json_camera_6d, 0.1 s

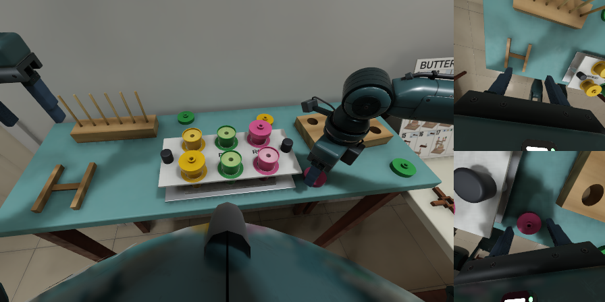R 213 46 466, 0 64 77, 72 -54 45, 68. L -328 -59 338, 0 64 77, 99 -9 8, 68. Base. Head 0 50. Camera 418, 0 -64 -77
{"right": {"position": [0.213, 0.046, 0.466], "rotation": [-0.699, -0.547, 0.462, 0.716, -0.538, 0.446], "gripper": 0.068}, "left": {"position": [-0.328, -0.059, 0.338], "rotation": [-0.119, -0.763, 0.635, 0.993, -0.089, 0.079], "gripper": 0.068}, "base": [0.000, 0.000, 0.000], "head": [0.002, 0.873]}

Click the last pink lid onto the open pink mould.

{"right": {"position": [0.213, 0.056, 0.476], "rotation": [-0.698, -0.548, 0.462, 0.716, -0.538, 0.445], "gripper": 0.068}, "left": {"position": [-0.328, -0.059, 0.338], "rotation": [-0.119, -0.763, 0.636, 0.993, -0.089, 0.079], "gripper": 0.068}, "base": [0.000, 0.000, 0.000], "head": [0.002, 0.873]}
